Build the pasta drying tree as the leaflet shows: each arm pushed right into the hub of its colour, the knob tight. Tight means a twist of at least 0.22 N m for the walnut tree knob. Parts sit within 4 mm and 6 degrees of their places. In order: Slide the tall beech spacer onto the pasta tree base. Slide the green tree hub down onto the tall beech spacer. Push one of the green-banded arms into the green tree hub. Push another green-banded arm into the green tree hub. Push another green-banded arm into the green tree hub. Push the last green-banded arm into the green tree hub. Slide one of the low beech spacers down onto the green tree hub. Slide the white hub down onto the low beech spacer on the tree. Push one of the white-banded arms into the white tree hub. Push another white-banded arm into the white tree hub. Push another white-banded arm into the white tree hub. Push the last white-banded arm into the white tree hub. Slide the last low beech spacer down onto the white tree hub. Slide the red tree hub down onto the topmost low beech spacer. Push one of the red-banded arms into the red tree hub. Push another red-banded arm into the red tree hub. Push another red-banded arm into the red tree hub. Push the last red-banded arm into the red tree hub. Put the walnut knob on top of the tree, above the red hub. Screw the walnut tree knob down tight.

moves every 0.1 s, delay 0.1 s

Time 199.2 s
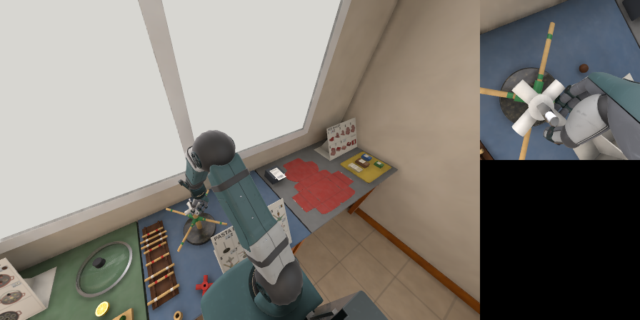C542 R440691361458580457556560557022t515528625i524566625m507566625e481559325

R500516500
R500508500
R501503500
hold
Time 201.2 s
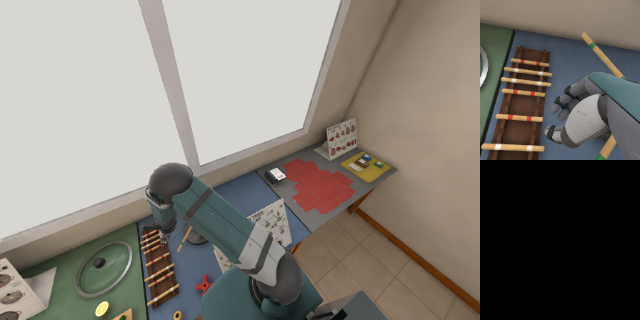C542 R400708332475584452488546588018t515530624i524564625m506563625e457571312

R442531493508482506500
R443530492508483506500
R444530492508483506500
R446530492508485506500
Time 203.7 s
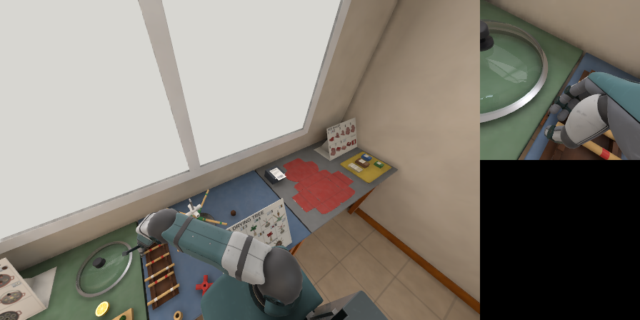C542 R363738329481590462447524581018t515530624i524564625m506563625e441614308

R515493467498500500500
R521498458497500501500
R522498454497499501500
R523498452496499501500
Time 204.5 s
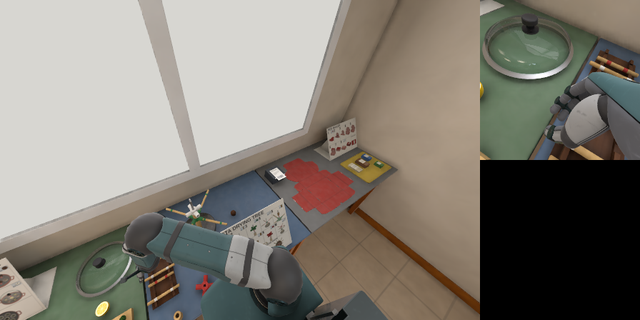C542 R377734298480587454445529578018t515530624i524564625m506563625e438600295

R522498451496497500500
R522498452496497500500
R520500455496497500500
R515507466497497500500
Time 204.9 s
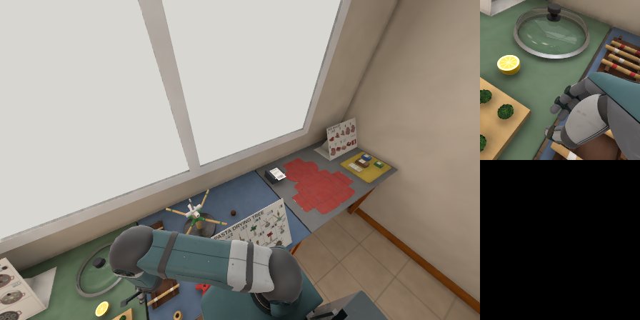C542 R387734277482584448441533574018t515530624i524564625m506563625e438596281

R510513478
R509514492499500500500
R511510501
R514505507500502500500
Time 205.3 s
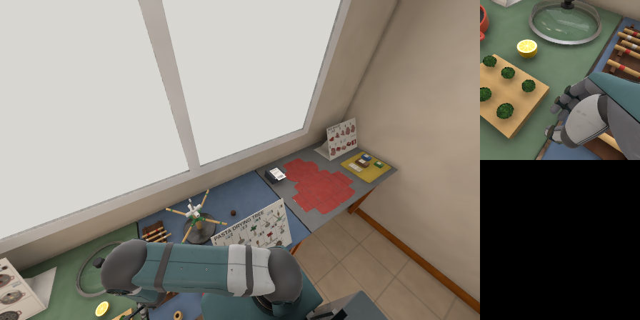C542 R392738269483583446440534572018t515530624i524564625m506563625e437600278

R514501508
R510500505500501500500
hold
hold
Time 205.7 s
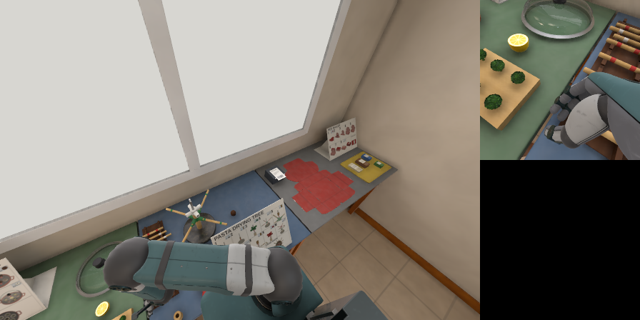C542 R397739272482583447441534573018t515530624i524564625m506563625e437600280

hold
R500490502500500499500
R502482504501500498500
R511480513502499494500
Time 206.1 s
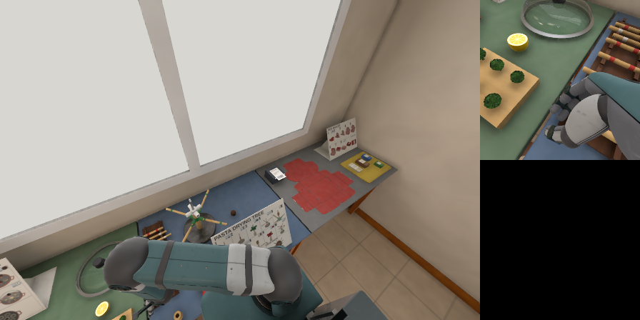C542 R397736272482583447441534573018t515530624i524564625m506563625e438596280

R522484524503499490500
R531488535503499486500
R538492542503499483500
R539499543502498483500
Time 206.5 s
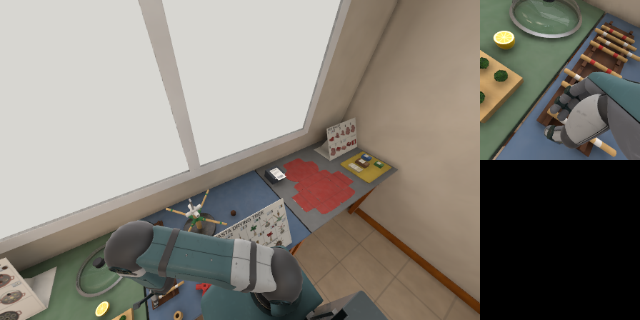C542 R407731283496587450446540574018t515530624i524564625m506563625e442587290

R536505540501498483500
R527510530499498486500
R517512519499498490500
R509509510
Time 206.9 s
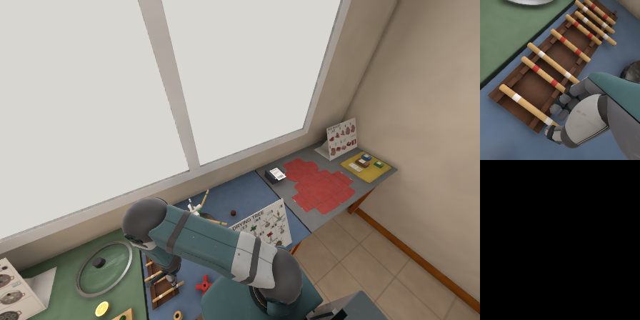C542 R421733296515586450454550573018t515530624i524564625m506563625e443587300

R504503504500499498500
R501500502
hold
hold
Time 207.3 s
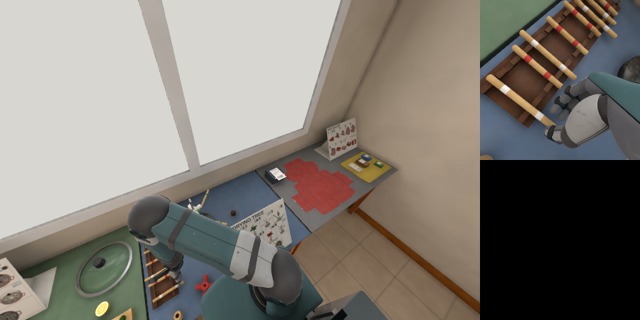C542 R422734298518585450455552572018t515530624i524564625m506563625e444588301

hold
R501510499500499500500
R502519498
R502521496500498500500
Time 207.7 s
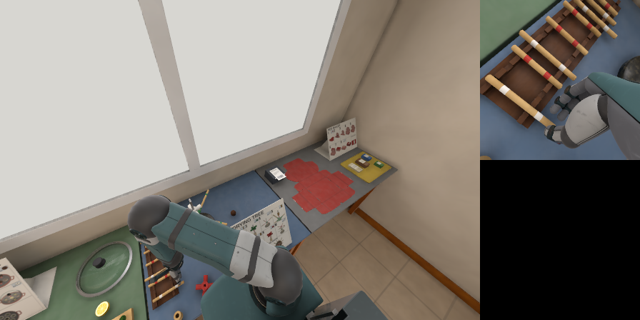C542 R423737298519585451454552572018t515530624i524564625m506563625e442592301

R502515495500498500500
R502508496
R501503499
hold
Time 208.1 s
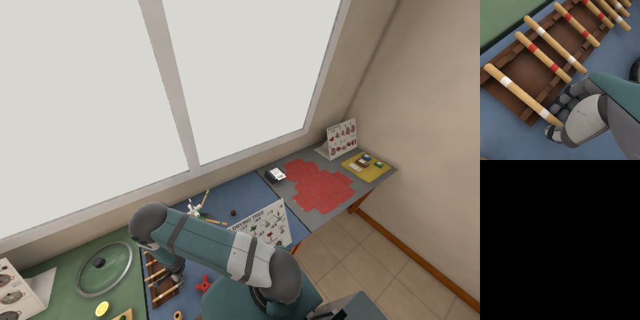C542 R423742297520585451453552571018t515530624i524564625m506563625e441596301

hold
Rt500504500i500496500m500495500
hold
Ri500495500m500495500
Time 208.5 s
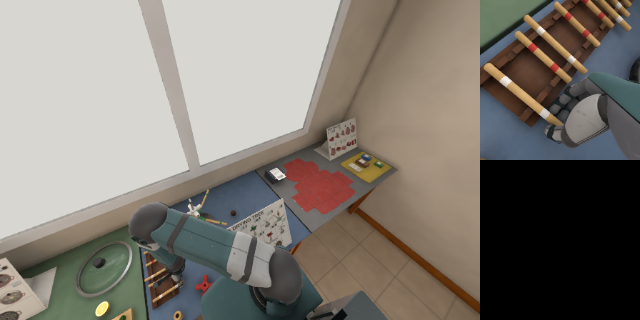C542 R423742297520585451453552571014t515532624i524562625m506561625e441596301

Rt500503500i500495500m500495500
Rt500503500i500495500m500495500
Rt500500499i500499500m500499500
R500499500t500505498i499499499m500499498
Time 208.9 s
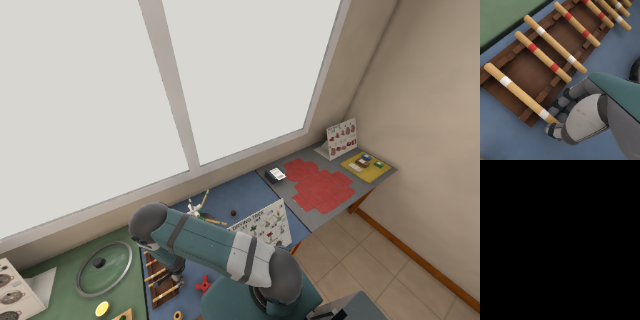C542 R423742297520585451453552571009t515533625i524557626m506556626e441596300

R500493500t501509497i499497498m500497497
R500488500t501511497i499496498
R500486500m500496499
R501489500t501509498
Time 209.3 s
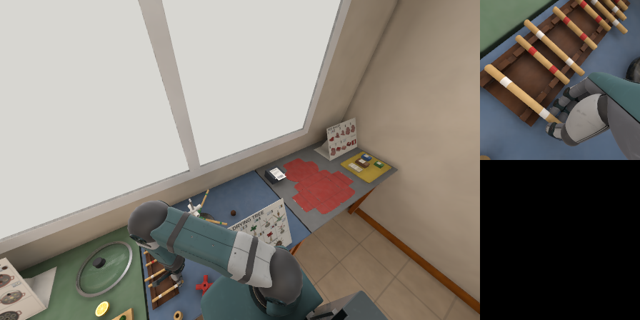C542 R423739297520585451453552571008t515535624i524558625m506557625e442592300

R500493500m500495498
hold
hold
hold
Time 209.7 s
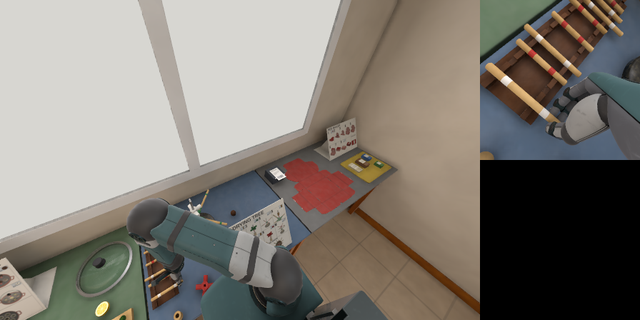C542 R423737297520585451453552571007t516535624i524558625m507557625e443590300

R504487494500500501500
R510472490500501502500
R519457494500506503500
R528450502499513502500
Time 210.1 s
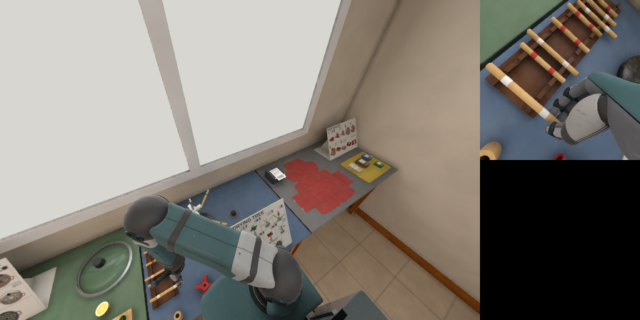C542 R427727295516585451454551573007t516535624i524558625m507557625e446580298

R534450518498522500500
R536455532497530498500
R536459542496534497500
R535462547496535497500
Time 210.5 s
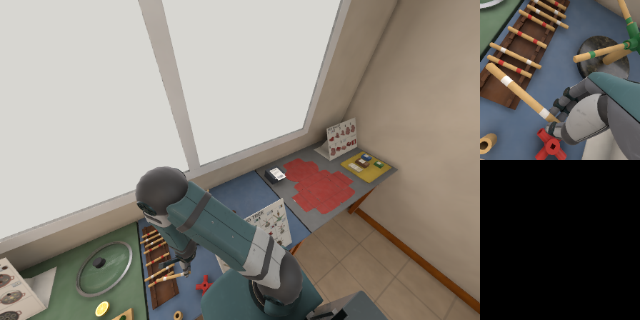C542 R441708305496583445485554583007t516535624i524558625m507557625e462561305

R534462548496535497500
R535462547496536497500
R539463543495537496500
R543467538494537495500
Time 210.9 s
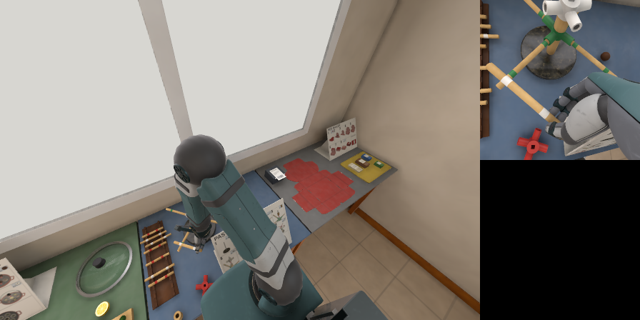C542 R454692323471581449529558576007t516535624i524558625m507557625e483548310

R541479529493533494500
R534492520493526494500
R517502516495516496500
R501507513498507498500
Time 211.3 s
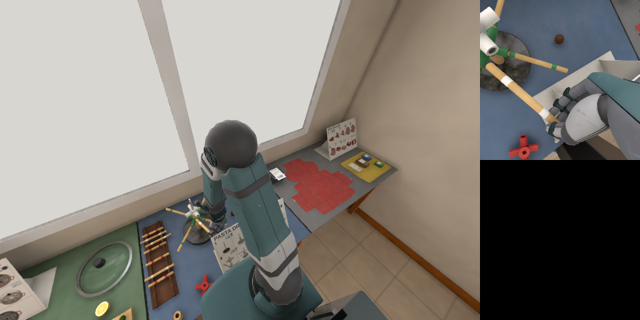C542 R467687333459580456558561555007t516535624i524558625m507557625e493545313

R496506507
R497503502
hold
R500500500
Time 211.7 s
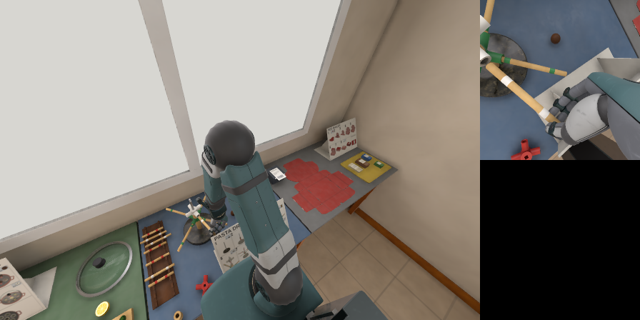C542 R466688335459580456559561554007t516535624i524558625m507557625e492546315

hold
R499498502
R499497503
R499498503
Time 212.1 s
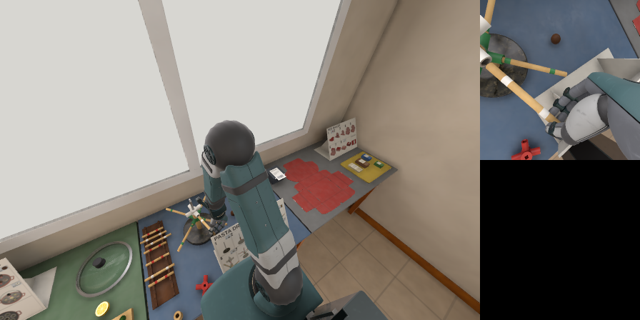C542 R466688335459580456559561554007t516535624i524558625m507557625e492546315

R498500502
R497500502
R497500503
hold
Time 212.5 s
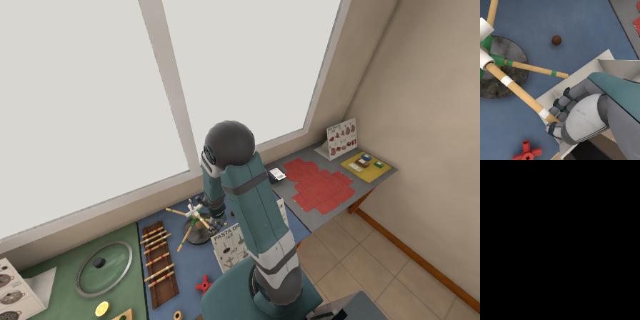C542 R465688336459580456559561554007t516535624i524558625m507557625e492546315

R500501501
hold
R500500500
R499500501
R497501505
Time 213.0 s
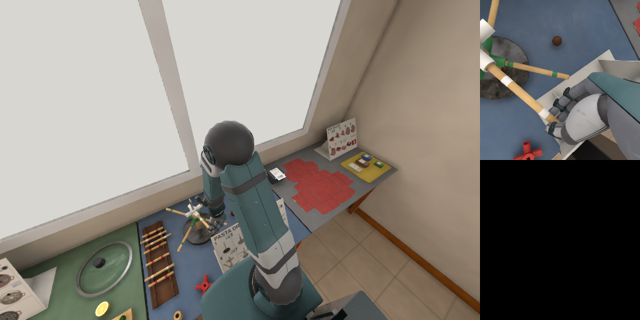C542 R465688337459580456559561554007t516535624i524558625m507557625e492547315

R495503509501498501500t499509497m499496498
R492503512
R491502511t500507498i500497499m500497499
R494501507t500502500i500499500m500499500
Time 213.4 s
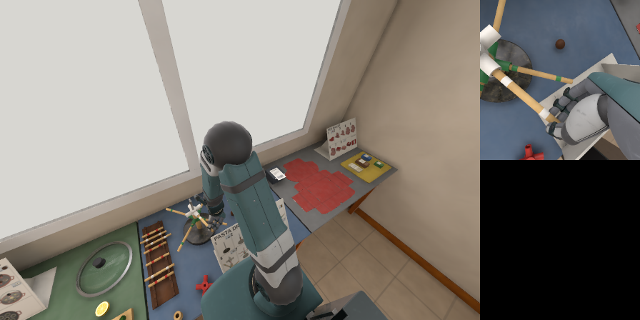C542 R462689340459580456557560555007t515535624i524558625m506557625e490549318

Rt501499500i500501500m500501500
Rt501497500i500503500m500503500
Rt501496500i500504500m500504500
Rt500497500
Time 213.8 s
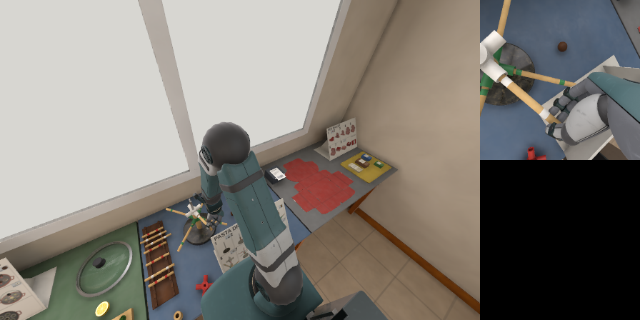C542 R461689342459580456557560555012t516533624i524560625m506559625e490549318

Rm500504500
R500500500
Ri500501500
hold
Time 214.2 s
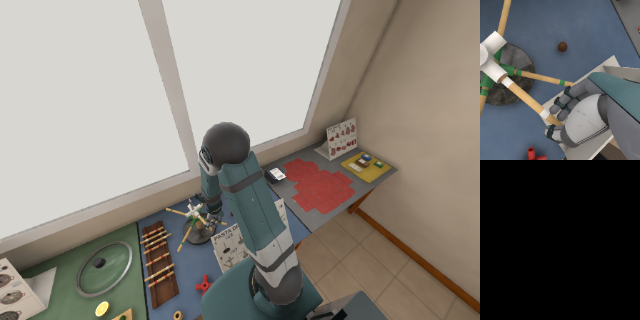C542 R461689342459580456557560555018t516530624i524563625m506564625e490549318

hold
R509499491
R517496483500501500500
R518490482
R512481488
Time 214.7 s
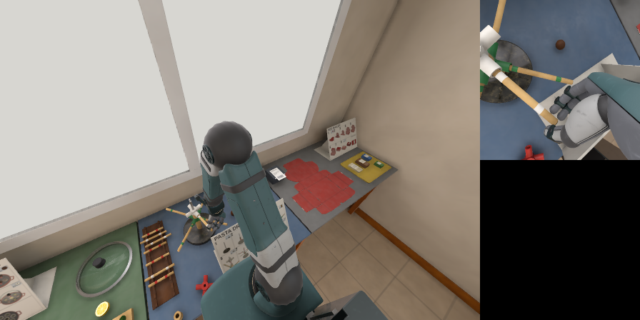C542 R465688337458580456558560555018t516530624i524563625m506564625e493546315

R506468495
R502457499
R500459500
R500470500
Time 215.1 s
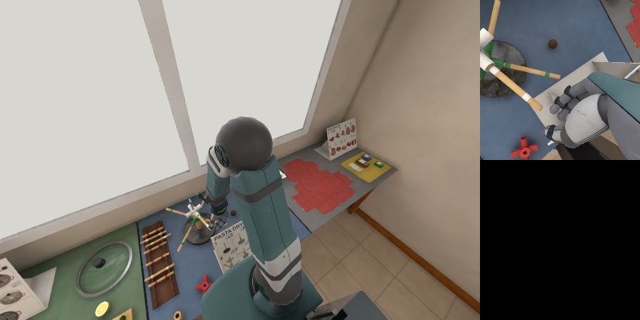C542 R467674335458580457558560555018t516530624i524563625m506564625e502538302

R499484501
hold
hold
hold
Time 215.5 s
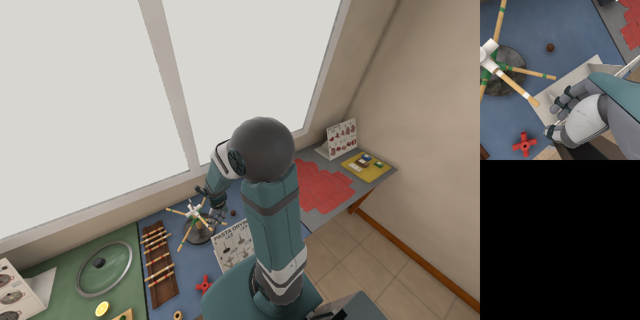C542 R467668335458580456558560555018t516530624i524563625m506564625e505536299

B504500500
B515500500
B530500500
B545500500
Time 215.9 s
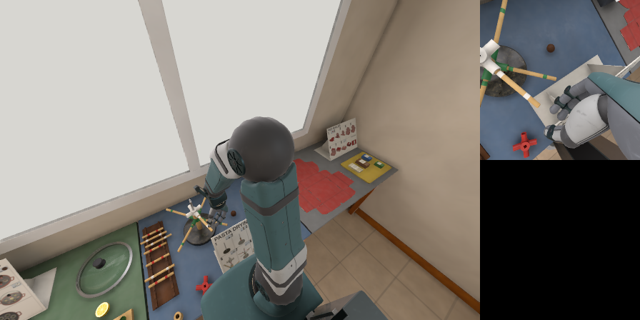C542 R467668336458580456558560555018t516530624i524563625m506564625e503536302

B555500500
B559500500
B557500500
R501500499 B550500501
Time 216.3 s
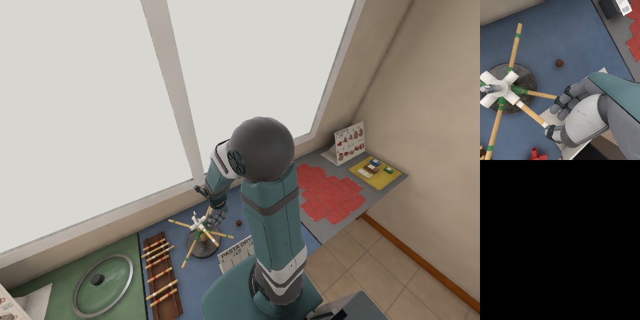C542 R467668335458580456558560555018t516530624i524563625m506564625e503536301

B538500501
B523500500
hold
hold
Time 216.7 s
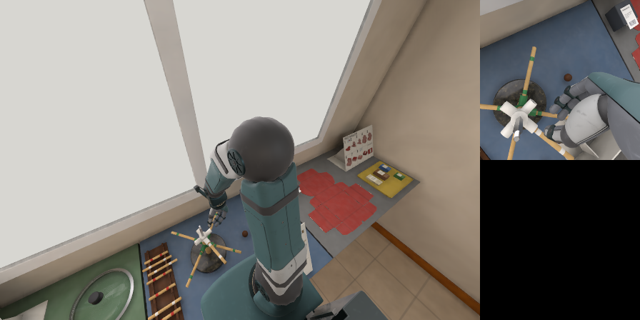C542 R468669335459580456558561555018t516530624i524563625m506564625e505536298

hold
hold
hold
R500502500
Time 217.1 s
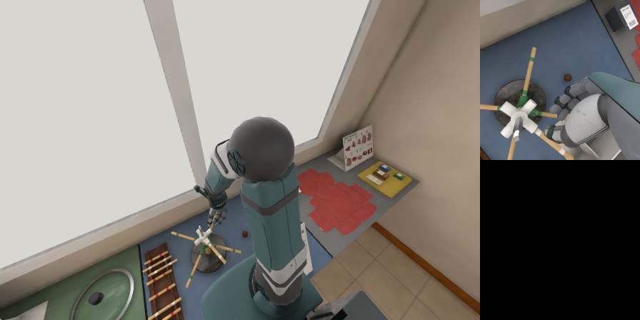C542 R467668335458580456558560555018t516530624i524563625m506564625e505536299

R501508499e500508500
R500516500e501517499
R500521501e501522498
R500518500e501520499
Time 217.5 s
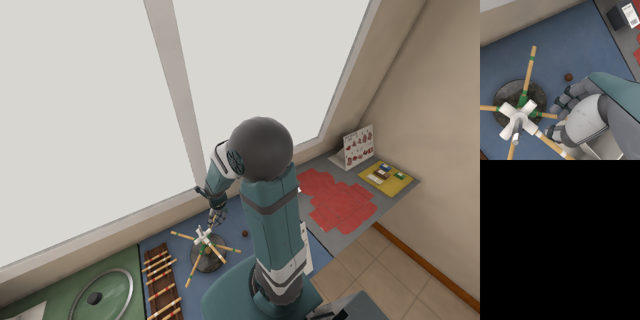C542 R467669335458580456558560555018t516530624i524563625m506564625e504538299

R500511500e501512499
hold
R500501500
hold
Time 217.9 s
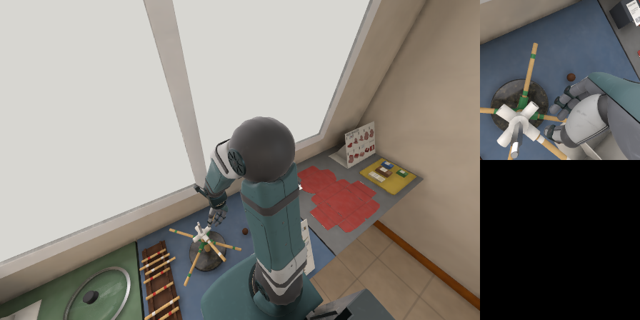C542 R467668335458580456558560555018t516530624i524563625m506564625e505536299

hold
hold
R497486498500490500500
R493472496499479500500
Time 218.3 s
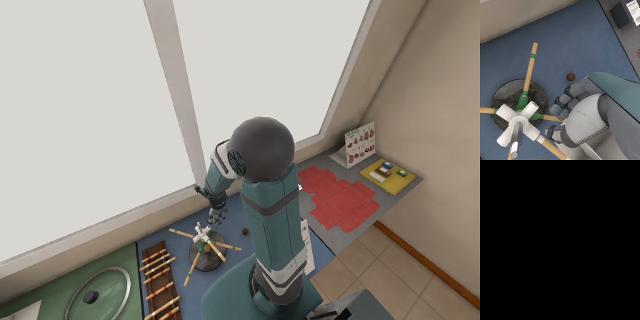C542 R467667335460580454555561557018t516530624i524563625m506564625e505536297

R489464494499469500500
R486464492499463500500
R483468491498460500500
R482475489498459500500
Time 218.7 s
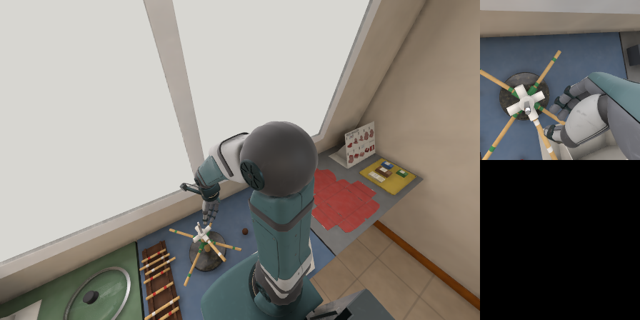C542 R462652331487579440521562576018t516530624i524563625m506564625e509534290

R482483488498459500500
R482489488498459500500
R481495487497459500500
R481499486497459499500
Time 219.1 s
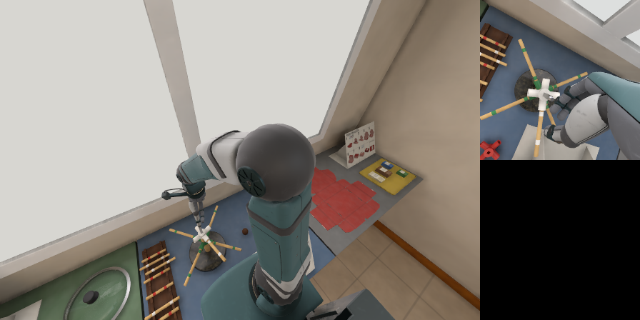C542 R457647326519577439481564575018t516530624i524563625m506564625e508534289

R481505486496460499500
R481509485496460499500
R482513485496460500500
R482516485496460500500
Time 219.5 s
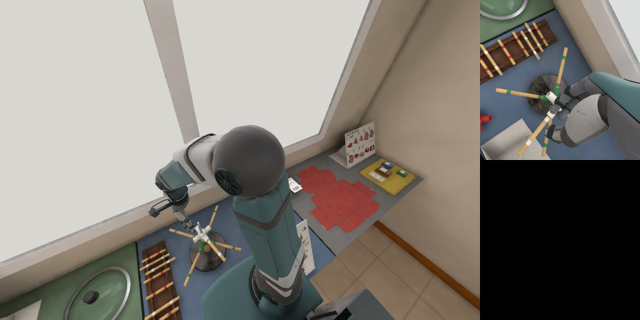C542 R449650320555573460442568544018t516530624i524564625m506564625e497537292

R483520485495460499500
R483523485495460499500
R484526484495460499500
R485529483494460499500
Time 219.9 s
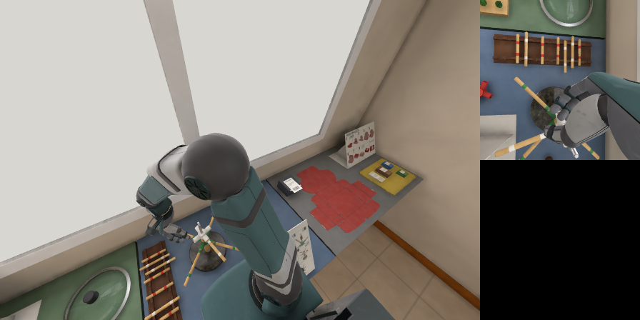C542 R443657315570571487429571506018t516530624i524564625m506564625e488540294

R486532484494460499500
R487535485493460499500
R488537485493460499500
R489539484492460498500
